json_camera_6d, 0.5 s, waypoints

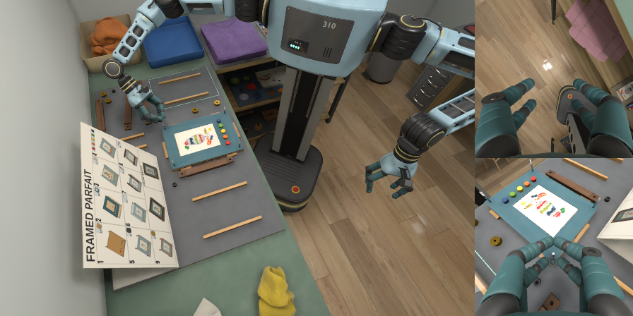R -299 -156 1005, 58 68 44, -50 73 -47, 0, tips 19 -7 130, 19 6 130, -19 12 131, -19 -16 131. L 429 87 782, -5 69 72, -97 -22 15, 56, tips 19 36 131, 19 -36 131, -19 -36 131, -19 36 131. Base. Camera 1636, -1 -54 -84
{"right": {"position": [-0.299, -0.156, 1.005], "rotation": [0.641, -0.051, -0.766, -0.501, 0.729, -0.467], "gripper": 0.000, "thumb": [0.019, -0.007, 0.130], "index": [0.019, 0.006, 0.130], "middle": [-0.019, 0.012, 0.131], "ring": [-0.019, -0.016, 0.131]}, "left": {"position": [0.429, 0.087, 0.782], "rotation": [-0.257, 0.688, -0.678, -0.965, -0.218, 0.145], "gripper": 0.056, "thumb": [0.019, 0.036, 0.131], "index": [0.019, -0.036, 0.131], "middle": [-0.019, -0.036, 0.131], "ring": [-0.019, 0.036, 0.131]}, "base": [0.000, 0.000, 0.000]}

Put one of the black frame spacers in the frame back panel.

{"right": {"position": [-0.286, -0.144, 1.005], "rotation": [0.641, -0.050, -0.766, -0.501, 0.729, -0.467], "gripper": 0.000, "thumb": [0.019, -0.006, 0.129], "index": [0.019, 0.003, 0.128], "middle": [-0.019, 0.007, 0.129], "ring": [-0.019, -0.009, 0.130]}, "left": {"position": [0.429, 0.087, 0.782], "rotation": [-0.257, 0.688, -0.678, -0.965, -0.218, 0.144], "gripper": 0.056, "thumb": [0.019, 0.037, 0.131], "index": [0.019, -0.036, 0.130], "middle": [-0.019, -0.036, 0.130], "ring": [-0.019, 0.036, 0.130]}, "base": [0.000, 0.000, 0.000]}
